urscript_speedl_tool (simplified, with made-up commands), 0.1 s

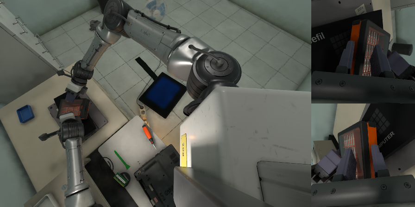R -455 616 272, -56 59 -59, -5 68 73, 31. L -453 618 160, -64 59 50, -6 -68 73, 33. Base. Camera 728, 0 93 36, 100 0 0

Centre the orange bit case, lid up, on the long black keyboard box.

right: speedl(in_tool([0.039, 0.044, 0.083, 0.08, 0.05, -0.04]), a=5)
right: rq_move(180)
left: speedl(in_tool([0.035, -0.044, 0.078, -0.03, 0.07, 0.05]), a=5)
left: rq_move(174)
set_base([0.000, 0.000, 0.00])
